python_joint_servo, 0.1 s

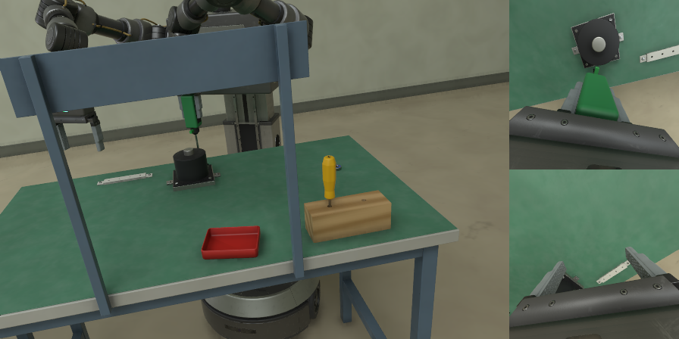R joints 116 22 -124 85 -68 26 -29, 594 -236 202, 0 0 -100, 0 -100 0, 110. L joints 120 -11 -98 124 -62 17 46, 299 -41 200, 0 0 -100, 0 -100 0, 42. Torso joints 764. Base. Camera 1483 614 575, -85 -33 -41, -32 94 -10
right.servo_j([2.028, 0.379, -2.171, 1.483, -1.189, 0.455, -0.505])
right.gripper.move(0.110)
left.servo_j([2.088, -0.184, -1.710, 2.159, -1.085, 0.292, 0.808])
left.gripper.move(0.042)
torso.move(0.764)
base.move(0.000, 0.000, 0.000)

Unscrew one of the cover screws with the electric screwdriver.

right.servo_j([2.026, 0.376, -2.172, 1.479, -1.188, 0.456, -0.506])
left.servo_j([2.102, -0.257, -1.743, 1.984, -1.070, 0.344, 0.714])
left.gripper.move(0.030)
